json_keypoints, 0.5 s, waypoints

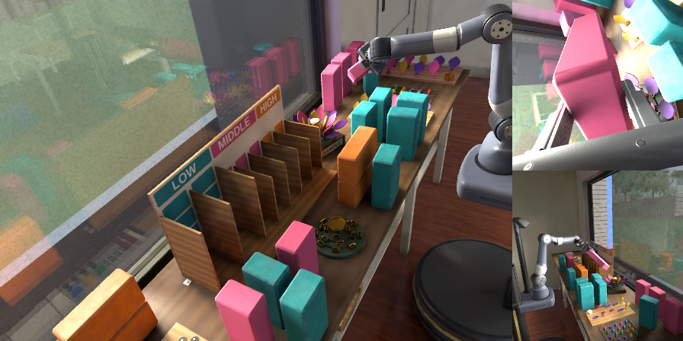R 577 14 451, 48 -67 -56, -69 11 -72, 54. Base. Camera 29 1404 1094, 53 -60 -60, -81 -56 -16
{"arm": {"points": [518.6, 94.2, 518.3, 602.2, 9.8, 477.6, 551.3, 17.8, 424.2]}, "base": [0.0, 0.0, 0.000]}

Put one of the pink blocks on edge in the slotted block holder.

{"arm": {"points": [518.8, 93.5, 518.2, 601.6, 9.2, 476.9, 552.7, 16.7, 425.3]}, "base": [-12.4, 109.5, -0.002]}
